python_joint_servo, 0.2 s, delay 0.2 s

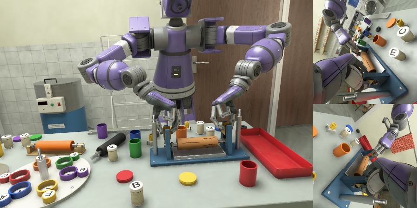R joints 76 49 -66 103 75 -48 -53, 526 -110 903, 44 -2 -90, 1 100 -2, 17, tips 15 31 123, 24 64 125, 9 64 125, -10 40 60. L joints 111 48 -112 103 86 -24 -45, 526 100 903, 44 2 -90, 0 100 2, 18, tips 15 -30 124, 24 -63 125, 5 -63 125, -10 -40 60. Torso joints 455. Base. Camera 1190 -167 1190, -96 4 -28, 6 100 -5
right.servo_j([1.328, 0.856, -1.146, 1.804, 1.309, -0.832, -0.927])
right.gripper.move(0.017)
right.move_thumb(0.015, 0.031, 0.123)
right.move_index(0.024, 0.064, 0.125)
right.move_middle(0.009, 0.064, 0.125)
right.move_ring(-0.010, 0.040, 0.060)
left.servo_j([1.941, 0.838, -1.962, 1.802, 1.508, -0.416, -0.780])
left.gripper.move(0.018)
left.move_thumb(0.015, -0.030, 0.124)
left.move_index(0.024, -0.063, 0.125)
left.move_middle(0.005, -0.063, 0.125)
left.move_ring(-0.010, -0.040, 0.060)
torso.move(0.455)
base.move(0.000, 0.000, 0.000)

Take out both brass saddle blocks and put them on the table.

right.servo_j([1.437, 0.884, -1.119, 1.870, 1.367, -0.931, -0.858])
right.gripper.move(0.002)
right.move_thumb(0.018, 0.059, 0.112)
right.move_index(0.022, 0.049, 0.120)
right.move_middle(0.005, 0.049, 0.119)
right.move_ring(-0.010, 0.042, 0.056)
left.servo_j([2.040, 0.876, -1.928, 1.894, 1.501, -0.508, -0.682])
left.gripper.move(0.003)
left.move_thumb(0.017, -0.053, 0.117)
left.move_index(0.022, -0.051, 0.122)
left.move_middle(0.006, -0.053, 0.121)
left.move_ring(-0.010, -0.041, 0.056)
